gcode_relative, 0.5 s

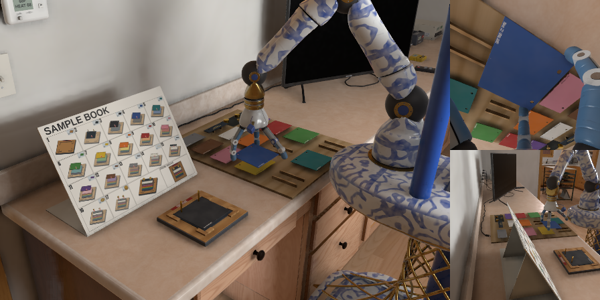R 437 188 842, -3 -1 -100, 100 1 -3, 142, tips 0 -112 126, 63 31 149, -60 32 149. Base. Camera -313 1235 1492, 57 -69 -45, -77 -64 1

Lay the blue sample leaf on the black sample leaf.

G91 G1 X-11.5 Y111.9 Z2.4 A0.2 B0.7 C0.3 S135.4
